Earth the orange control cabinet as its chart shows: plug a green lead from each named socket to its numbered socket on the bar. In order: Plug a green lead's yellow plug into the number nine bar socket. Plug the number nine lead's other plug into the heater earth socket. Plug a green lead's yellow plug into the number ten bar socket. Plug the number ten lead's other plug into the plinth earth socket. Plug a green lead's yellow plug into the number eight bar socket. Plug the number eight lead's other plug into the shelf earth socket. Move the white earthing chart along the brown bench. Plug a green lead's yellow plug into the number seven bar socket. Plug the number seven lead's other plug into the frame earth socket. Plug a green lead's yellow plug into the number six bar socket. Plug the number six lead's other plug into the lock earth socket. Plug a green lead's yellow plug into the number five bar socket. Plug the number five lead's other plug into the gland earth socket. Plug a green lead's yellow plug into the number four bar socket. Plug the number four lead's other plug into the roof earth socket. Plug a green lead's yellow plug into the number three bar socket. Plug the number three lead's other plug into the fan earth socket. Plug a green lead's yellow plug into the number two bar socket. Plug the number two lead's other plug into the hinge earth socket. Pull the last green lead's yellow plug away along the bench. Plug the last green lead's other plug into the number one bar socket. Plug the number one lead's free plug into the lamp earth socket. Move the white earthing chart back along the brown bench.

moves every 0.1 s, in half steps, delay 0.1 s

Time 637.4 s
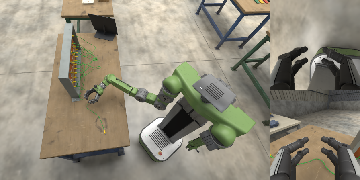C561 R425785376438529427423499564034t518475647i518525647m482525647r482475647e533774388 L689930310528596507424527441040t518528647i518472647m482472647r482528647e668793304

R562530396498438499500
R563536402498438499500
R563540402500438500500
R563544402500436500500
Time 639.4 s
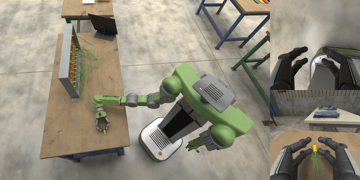C561 R455814328525531408404500474010t518486645i518512644m482511644r482488644e513774376 L689929310529596507424527441040t518528647i518472647m482472647r482528647e669793305

R503514500500502500500t500495502r500493503
R503506500
hold
hold
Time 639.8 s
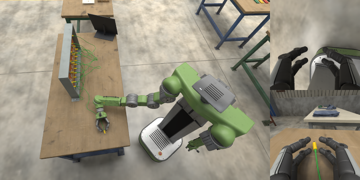C561 R455816328524531408403500474021t518481646i518519646m482519647r482482646e513775376 L689930310529596507424527441040t518528647i518472647m482472647r482528647e669793305

Rm500485495r500500501
Rm500483493r500510499
Rm500484493r500517493
Rm500485491
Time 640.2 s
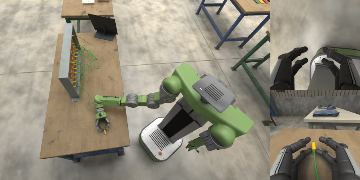C561 R455816328524531408403500474022t518481646i518519646m482506642r482487646e514775376 L689930310529596507424527441040t518528647i518472647m482472647r482528647e669793305

Rm500485491
Rr500510495
Rr500511495
Rm500486492
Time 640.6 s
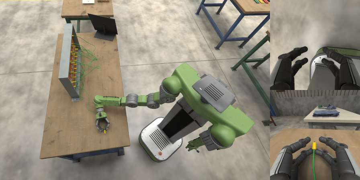C561 R455816328524531408403500474022t518481646i518519646m482506642r482487645e514775376 L689930310529596507424527441040t518528647i518472647m482472647r482528647e669793305

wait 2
R500490500
R501480498
R501464498
R503454500
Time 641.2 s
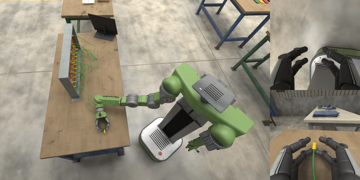C561 R455812328524531408403500475022t518481646i518519646m482506642r482487645e514774376 L689929310529596507424527441040t518528647i518472647m482472647r482528647e669793305

R503456500
R501464498
R501480498
R500492500
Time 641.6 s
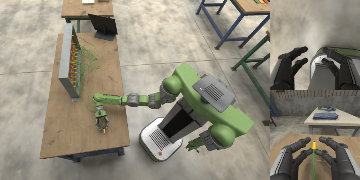C561 R455805327524531408403500475022t518481646i518519646m482506642r482487645e515771376 L689930310529596507424527441040t518528647i518472647m482472647r482528647e669793305

hold
hold
hold
R490480500500514500500
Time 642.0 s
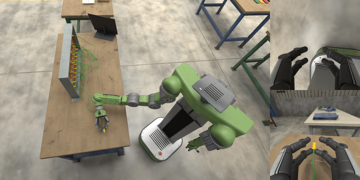C561 R455805328524531408403500474022t518481646i518519646m482506642r482487645e515771376 L689929310529596507424527441040t518528647i518472647m482472647r482528647e669793305

R476458502497532500500
R464436505494548501500e563530503
R453420509493560500500e571532499
R445410513494566501500e569524495
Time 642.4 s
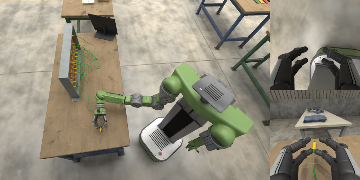C561 R445790329488528405401500513022t518481646i518519646m482506642r482487645e526776377 L689930310528596507424527441040t518528647i518472647m482472647r482528647e669793305

R442410513494568501500
R437412513497568500500
R439414511500568500500
R444422510503564500500
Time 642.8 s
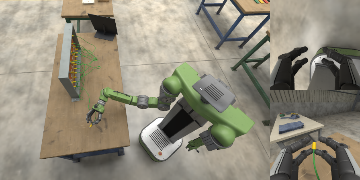C561 R432774332450528418415500552022t518481646i518519646m482503640r482487645e537777374 L689930310528596507424527441040t518528647i518472647m482472647r482528647e669793305

R451432508504558498500
R464448508504546498500
R476464505502532497500m500489494
R488484503501518498500
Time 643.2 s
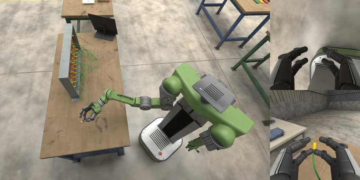C561 R424763334427531439436500577022t518481646i518519646m482503640r482487645e540774370 L689930310528596507424527441040t518528647i518472647m482472647r482528647e669793305

hold
hold
hold
hold
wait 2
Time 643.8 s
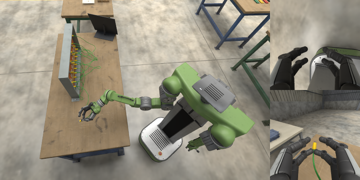C561 R423762335425531442439500579022t518481646i518519646m482503640r482487645e540774370 L689930310528596507424527441040t518528647i518472647m482472647r482528647e669793305

R501502498
hold
R500500500
hold
B499499499
B493495492
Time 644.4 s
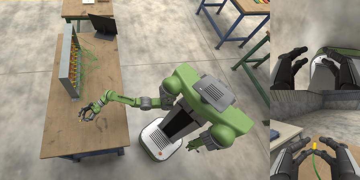C561 R423762335425531442439500579022t518481646i518519646m482503640r482487645e540774370 L689930310529596507424527441040t518528647i518472647m482472647r482528647e669793305

B482488479
B469479465
B459472453
B452469447
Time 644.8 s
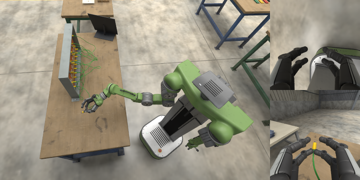C561 R427762365420531449447500585022t518481646i518519646m482503640r482487645e548774391 L690930317529596505419528449040t518528647i518472647m482472647r482528647e670793313

B451469446
B455471450
B464476458
B475483470
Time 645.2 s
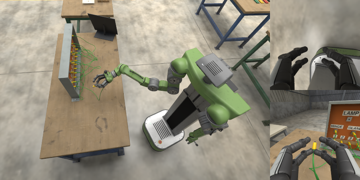C561 R443762420413530462460500592022t518481646i518519646m482503640r482487645e564774421 L695929329529596500412527462040t518528647i518472647m482472647r482528647e673793327

B488492485
hold
hold
hold
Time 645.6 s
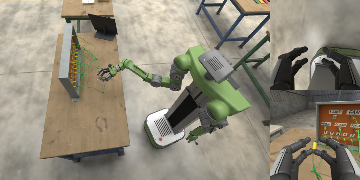C561 R444763422412531464462500592022t518481646i518519646m482503640r482487645e567774426 L695930329529596500411527463040t518528647i518472647m482472647r482528647e674793329

hold
hold
hold
hold
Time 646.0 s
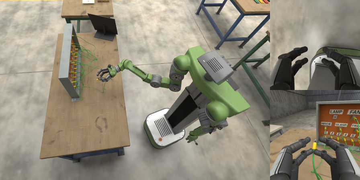C561 R444762423412531464462500592022t518481646i518519646m482503640r482487645e567774426 L695930329529596500411527463040t518528647i518472647m482472647r482528647e674793329

hold
R475492509500504500500
R447484524500510500500
R418476538500516500500
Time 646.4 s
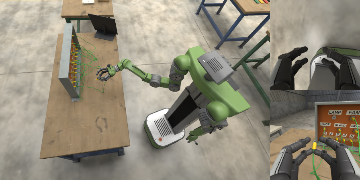C561 R437760426411531467466500594022t518481646i518519646m482503640r482487645e562772427 L695930329529596500411527463040t518528647i518472647m482472647r482528647e674793329

R399472545500520500500
R389468545500520500500
R387470538500518500500
R390478520502514501500
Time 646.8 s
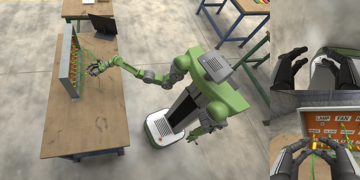C561 R416755435408531477476501597022t518481646i518519646m482503640r482487645e544761431 L695930329530596500411527463040t518528647i518472647m482472647r482528647e674793329

R398486506502510501500
R419492497
R444494494
R474498494
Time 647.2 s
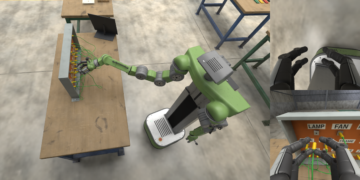C561 R397754435407531481480500598022t518481646i518519646m482503640r482487645e530750431 L694929329530596500411527463040t518528647i518472647m482472647r482528647e674793329

R494498498
hold
hold
hold
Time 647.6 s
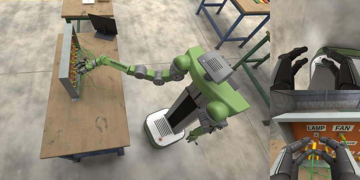C561 R397754435407531481480500598022t518481646i518519646m482503640r482487645e529749431 L695929329530596500411527463040t518528647i518472647m482472647r482528647e674793329

hold
hold
R502496501
hold
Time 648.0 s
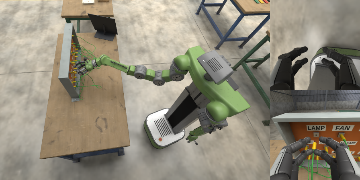C561 R396754435407531481481500598022t518481646i518519646m482503640r482487645e529749431 L695929329530596500411527463040t518528647i518472647m482472647r482528647e674793329

hold
hold
hold
R488498502500496500500
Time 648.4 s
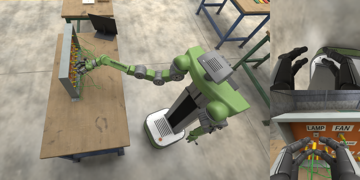C561 R396753435407531482481500598022t518481646i518519646m482503640r482487645e529749431 L695929329530596500411527463040t518528647i518472647m482472647r482528647e674793329

R475496503500492500500
R469496502500492500500
R468498498
R474498496
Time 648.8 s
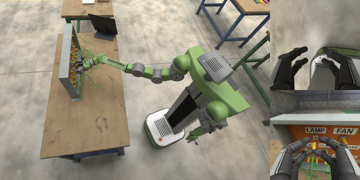C561 R390754436408531477476500597022t518481646i518519646m482502640r482487645e523743433 L695929329530596500411527463040t518528647i518472647m482472647r482528647e674793329

R479496494
R487496495
R491494496e490492498
R496496498
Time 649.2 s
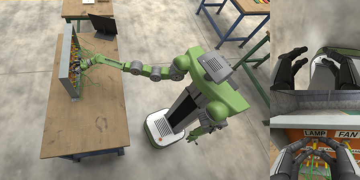C561 R386753435408531477476500597022t518481646i518519646m482500639r482489644e519739433 L694930329530596500411527463040t518528647i518472647m482472647r482528647e674793329

hold
hold
hold
hold
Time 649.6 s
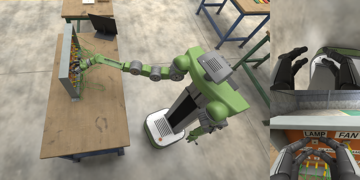C561 R385753435408531477476500597022t518481646i518519646m482500639r482489644e519739433 L694929329530596500411527463040t518528647i518472647m482472647r482528647e674793329

hold
hold
hold
R517496500t500498500i500502500m500521508r500489503
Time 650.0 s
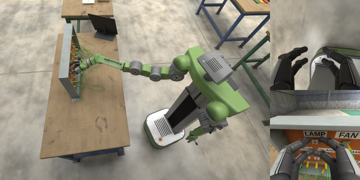C561 R385753435408531477476500597022t518481646i518519646m482500639r482489644e519739433 L694929329530596500411527463040t518528647i518472647m482472647r482528647e674793329

R533496503t500494500i500506500m500525508r500486503
R553498507
R568496508
R577496508r500497500
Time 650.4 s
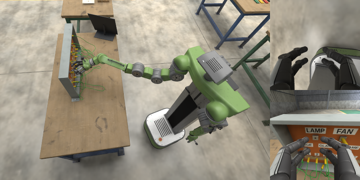C561 R395753436408531478477500597033t518475647i518524646m482523646r482476647e527749433 L695929329530596500411527463040t518528647i518472647m482472647r482528647e674793329

R579496508
R568496508
R552498506
R528498501
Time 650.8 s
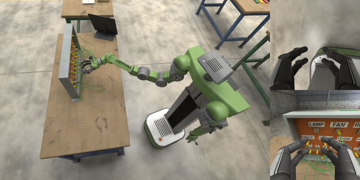C561 R409753438408531478477500597034t518475646i518525646m482525647r482475647e538757433 L695930329529596500411527463040t518528647i518472647m482472647r482528647e674793329

hold
R503498499
hold
R504500500t500503500i500498500m500497500r500503500
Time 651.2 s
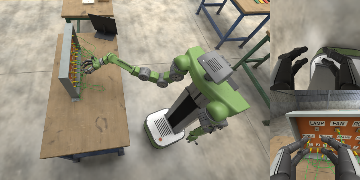C561 R410753438408531477476500597034t518475646i518525646m482525647r482475647e539758433 L695929329530596500411527463040t518528647i518472647m482472647r482528647e674793329

R516518502501502498500t500505500i500496500m500495500r500505500
R533540505502506496500i500496500r500505500
R551566508500510494500t500505500i500496500m500495500r500505500
R561580510502516490500t500505500i500496500m500495500r500505500
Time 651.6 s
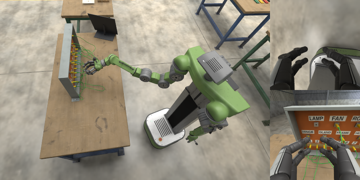C561 R418764440408535483482500598023t518482646i518520646m482519647r482481647e545764432 L695929329530596500411527463040t518528647i518472647m482472647r482528647e674793329

R565590505504520480500t500505500i500496500m500495500r500505500
R562590495504518469500t500505500i500496500m500495500r500505500e544528477
R552592483504512463500t500505500i500496500m500495500r500505500e525514480
R543594470504504458500t500505500i500496500m500495500r500505500e509504482
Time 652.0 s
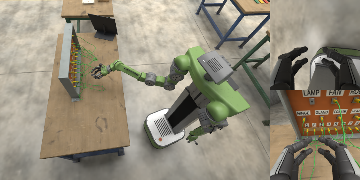C561 R429781439414551493492500600013t518487646i518516646m482514647r482486647e555771427 L695930329529596500411527463040t518528647i518472647m482472647r482528647e674793329

R537590463503498460500t500505500i500496500m500495500r500505500
R530582463504492465500t500505500i500496500m500495500r500505500
R524562469502492473500t500505500i500496500m500495500r500505500
R515542478501494481500t500504500i500496500m500495500r500505500
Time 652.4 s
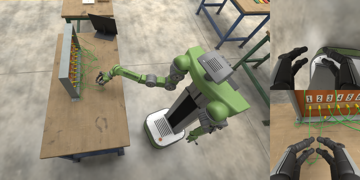C561 R437800431431572492488500599000t518494647i518511646m482507647r482493647e554771424 L695930329530596500411527463040t518528647i518472647m482472647r482528647e674793329

R509522489502496490500i500495500m500496500r500504500
Ri500495500
Ri500495500
Rt500505498i500494497m500492496r500508496
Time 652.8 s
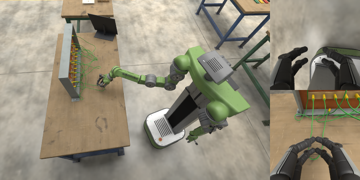C561 R437802430433574491487500599000t518496647i518508647m482506647r482494647e554771424 L695930329529596500411527463040t518528647i518472647m482472647r482528647e674793329

Rt500504498i500496497m500493497r500507497
Rr500507497
Rt500504498i500495498m500493497r500507497
R500500500
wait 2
R500498500
Rm500494497r500506497
R498506499i500495498
R498518499t500503499
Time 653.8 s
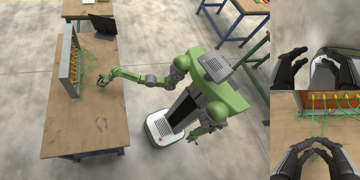C561 R437803430433574491487500599000t518496646i518509647m482506647r482494647e553771424 L695930329529596500411527463040t518528647i518472647m482472647r482528647e674793329

R496530498
R496536498
R496534498500500500500
R498534499t500503498m500495497r500505497
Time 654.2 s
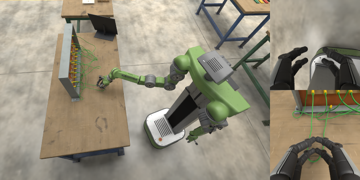C561 R436810430434574491487500599000t518496647i518509647m482506647r482494647e553773424 L695930329529596500411527463040t518528647i518472647m482472647r482528647e674793329

R498528499
R501522498
R503516499i500496498m500495498r500505498
R502512501
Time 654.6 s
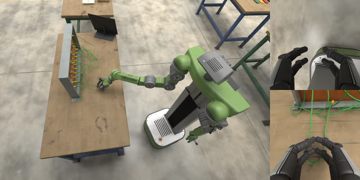C561 R436815430434574491487500599000t518496646i518508646m482506646r482494646e553775424 L695930329529596500411527463040t518528647i518472647m482472647r482528647e674793329

R500504500t500502499
hold
hold
B497503500
Rm500496498r500504498 B490510500
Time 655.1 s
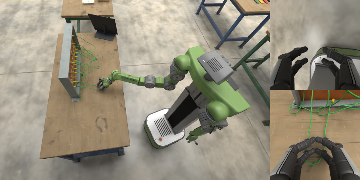C561 R436816430434574491487500599000t518496646i518508646m482506646r482494646e554775424 L695930329529596500411527463040t518528647i518472647m482472647r482528647e674793329

B479520500
R512500496 B469530500
B462538500
Rt500508496i500489495m500488495r500511495 B459541500
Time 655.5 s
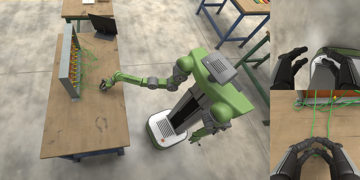C561 R447816425433574491487500599000t518496646i518508646m482507646r482494646e569775417 L707929324530595500411528463040t518528647i518472647m482472647r482528647e689793323

Rt500519489i500473484m500472483r500527483 B459541500
Rt500529480i500461470m500459468r500540469 B462538499
Rt500529480i500460470m500459468r500541468 B468532499
B477522500
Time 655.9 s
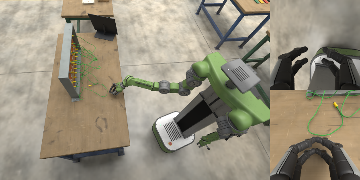C561 R473815415433574492487500599000t518498645i518507645m482505645r482496645e590775409 L732930314529596500411527463040t518528647i518472647m482472647r482528647e710793314

Rt500527481i500461471m500460469r500539469 B488512501
Rt500521486i500468479m500468477r500532477
Rt500514490i500477486m500476485r500524485
Rt500507495i500486493m500485492r500515492
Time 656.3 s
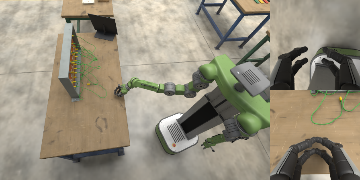C561 R477816413433574491487500599000t518498645i518507645m482505645r482495645e594775407 L735930312529596500411527463040t518528647i518472647m482472647r482528647e714793312

Rt500500498i500496498m500495497r500505497
Rt500499500i500501500m500499499r500501499
Rt500499500m500499499r500501499
hold
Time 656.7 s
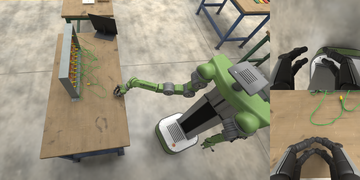C561 R476816413434574491487500599000t518494645i518508645m482507646r482494645e594775407 L735930312529596500411527463040t518528647i518472647m482472647r482528647e714793312

Rt500507496i500490495m500489494r500511494
Rt500497501i500502502m500503501r500497501
Rr500496502
R503496499t500488502i500510502m500513502r500487502
